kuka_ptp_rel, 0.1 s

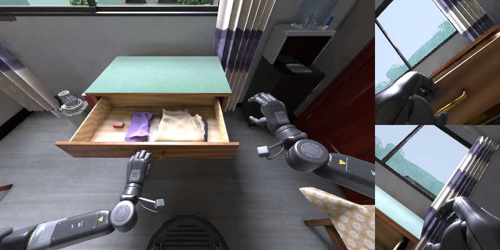R joints 62 79 -71 133 -29 -44 104, 533 -254 297, 80 15 -58, 57 11 81, 54, tips 15 13 124, 21 81 125, 4 81 125, -13 82 121, -27 84 110. L joints 25 54 -74 130 -55 -74 96, 414 176 92, 69 0 -73, -73 0 -69, 32, tips 15 -24 124, 21 -70 125, 4 -70 125, -12 -70 122, -28 -72 109. Torso joints 170. Base. Head 0 39. Camera 168 -1 632, 65 0 -76, 0 -100 0

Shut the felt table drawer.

L: PTP_REL {A1 0.20, A2 -0.37, A3 0.15, A4 -0.94, A5 0.10, A6 0.51, A7 0.34}
L: GRIP(31.3)
